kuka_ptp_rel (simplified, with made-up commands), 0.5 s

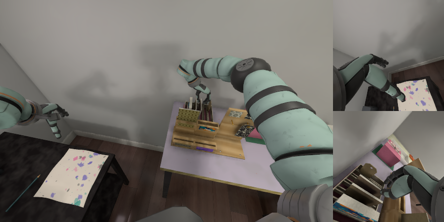R joints 100 45 -119 51 -118 121 -76, 567 -385 134, -4 -5 -100, -60 -80 6, 15, tips 13 26 105, 17 53 105, 3 52 105. L joints 67 71 -50 120 85 -95 93, 514 223 213, 0 0 -100, -100 0 0, 81, tips 13 10 103, 18 -89 104, 3 -89 105. Torso joints 234. Base. Camera 147 -27 577, 65 -25 -72, -31 -95 4

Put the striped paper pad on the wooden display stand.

R: PTP_REL {A1 -1.33, A2 0.53, A3 0.37, A4 -0.18, A5 -1.44, A6 -6.14, A7 -2.75}
